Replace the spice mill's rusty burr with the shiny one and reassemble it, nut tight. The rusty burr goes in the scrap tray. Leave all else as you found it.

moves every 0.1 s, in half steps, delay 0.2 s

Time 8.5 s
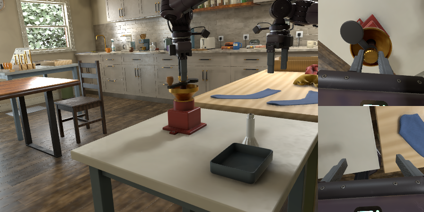C513 R608532504500600500570500571110e676491448 L519533491500600500520500402030e557455420

L505494497500388500500
L505494497500388500500
L505494497500390500500
L505494497500392500500
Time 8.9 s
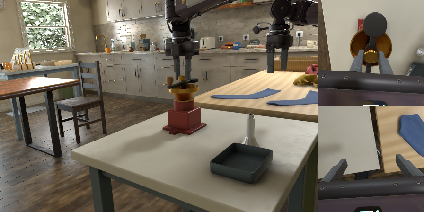C513 R608532504500600500570500571110e677491448 L519533491500600500587500451030e562462418

L505494497500390500500
L503494497500390500500
L503494497500390500500
L503494497500390500500
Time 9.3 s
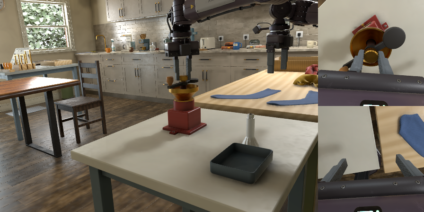C513 R608532504500600500570500571110e677491448 L519533491500600500594500533030e568468416

L503494497500390500500
L503492497500390500500
L503492497500390500500
L503492497500390500500
